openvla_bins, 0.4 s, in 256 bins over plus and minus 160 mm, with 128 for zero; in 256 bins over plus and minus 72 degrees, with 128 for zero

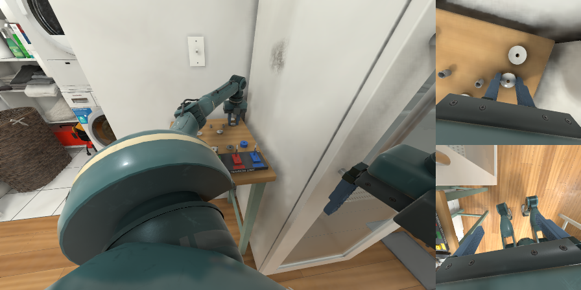R 205 129 182, 0 81 59, 43 53 -73, 110. L 83 -119 781, -2 73 68, 99 -8 11, 31. Base. Head 65 36. Camera 379, 0 -81 -59

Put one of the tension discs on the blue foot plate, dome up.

128 128 128 128 128 128 255 132 118 101 128 128 128 55 128 128 128 128 128
